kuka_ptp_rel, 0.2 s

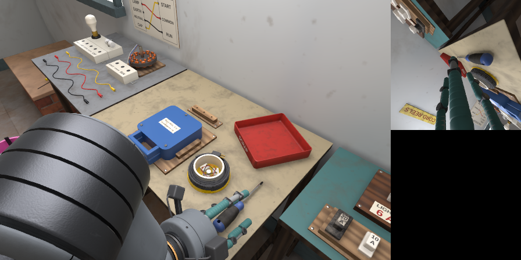R joints -45 101 55 139 104 85 -128, 567 -73 91, 89 2 -45, -45 -2 -89, 61. Torso joints 765. Base. Camera 325 -220 594, 48 55 -68, 73 -68 -4

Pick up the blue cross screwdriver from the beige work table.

PTP_REL {A1 -8.34, A2 13.91, A3 14.71, A4 -6.11, A5 -14.17, A6 16.89, A7 -14.64}
